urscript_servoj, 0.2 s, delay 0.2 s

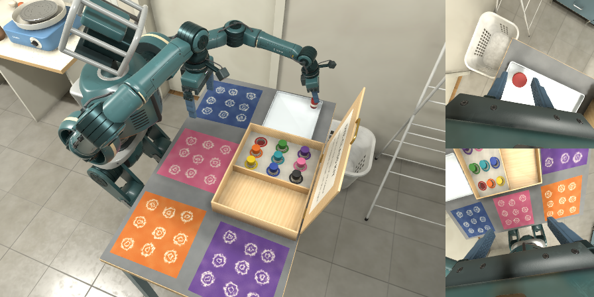R joints 140 16 -97 86 -42 101 -109, 352 -23 405, 0 0 -100, 0 -100 0, 110. L joints 88 50 -96 54 -94 66 -161, 630 467 72, 32 9 -95, 23 -97 -1, 50. Torso joints 355. Base. Camera 710 -641 1091, -27 55 -79, 92 38 -5
servoj([2.4492, 0.2822, -1.6934, 1.4989, -0.7363, 1.7571, -1.8953]) # right
rq_move(0) # right
servoj([1.5414, 0.8668, -1.6756, 0.9473, -1.6326, 1.1445, -2.8041]) # left
rq_move(140) # left
set_torso([0.355])
set_base([0.000, 0.000, 0.0000])

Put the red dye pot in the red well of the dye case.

servoj([1.4944, 0.8567, -1.6810, 0.9331, -1.6408, 1.0961, -2.7777]) # left
rq_move(139) # left
